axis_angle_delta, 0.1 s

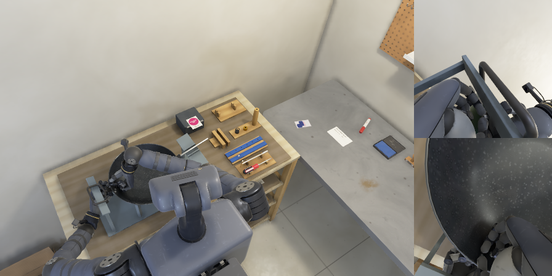R 553 116 179, 13 86 -49, -7 -48 -87, 0, tips 17 35 106, 19 56 107, 7 44 68, -10 41 60, -21 40 55. L 556 117 177, -4 -93 35, -99 -1 -14, 0, tips 17 -36 106, 19 -54 107, 7 -44 65, -10 -43 57, -22 -41 52. Base. Camera -294 184 1478, 52 -34 -78, -52 -85 2

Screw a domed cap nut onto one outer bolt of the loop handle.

right position: 0.0 -0.2 -0.1; rotation: -0.13 -0.87 0.48 25.1; gripper: 0.4; thumb: 0.0 -0.1 0.0; index: -0.1 0.5 0.1; middle: 0.0 -0.1 0.6; ring: 0.0 -0.1 0.6; little: 0.0 0.0 0.2
left position: 0.0 0.0 0.1; rotation: 0.85 0.30 0.44 0.1; gripper: 0.0; thumb: 0.2 -0.3 -0.1; index: 0.1 0.4 -0.2; middle: 0.0 0.0 0.0; ring: 0.0 0.0 0.0; little: 0.0 0.0 0.0
base: 0.0 0.0 0.0
